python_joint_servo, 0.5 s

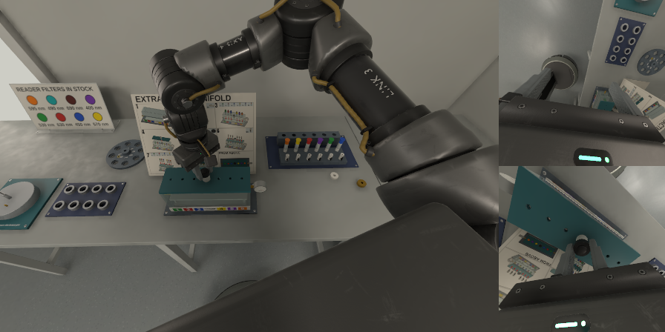R joints 107 3 -108 99 -71 13 159, 481 -24 165, 0 0 -100, -46 89 0, 28. L joints 156 48 -139 112 -83 38 -156, 421 420 380, -1 0 -100, 92 -39 0, 110. Torso joints 773. Base. Head -21 52. Camera 121 -27 621, 57 -22 -79, -36 -93 0
right.servo_j([1.859, 0.050, -1.883, 1.730, -1.231, 0.234, 2.767])
right.gripper.move(0.028)
left.servo_j([2.722, 0.845, -2.422, 1.949, -1.457, 0.670, -2.715])
left.gripper.move(0.110)
torso.move(0.773)
base.move(0.000, 0.000, 0.000)
head.move(-0.370, 0.907)

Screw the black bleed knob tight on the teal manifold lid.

right.servo_j([1.860, 0.051, -1.883, 1.729, -1.231, 0.236, 2.757])
right.gripper.move(0.040)
head.move(-0.369, 0.906)
